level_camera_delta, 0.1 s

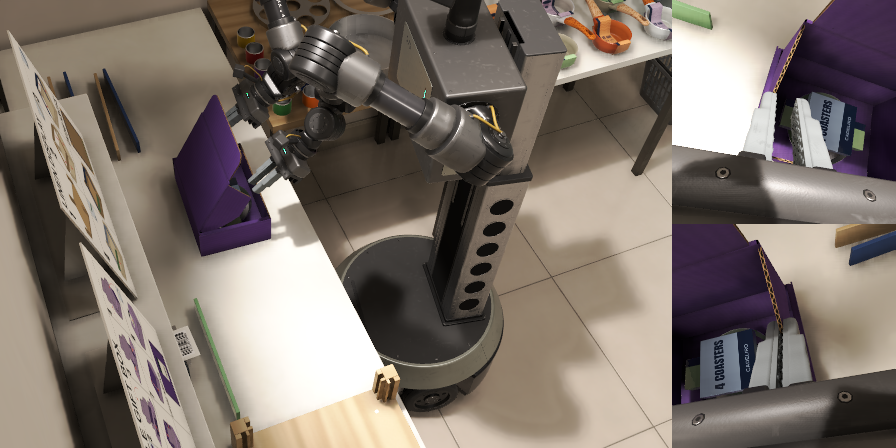R -184 1506 1444, -75 61 -26, -31 2 95, 2. L -86 1480 1250, -69 67 -27, -42 -7 90, 15. Base. Camera 1675, 5 79 61, 100 -6 0

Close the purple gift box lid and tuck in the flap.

R499501500500501499498 L513450510529485492520 B500500500
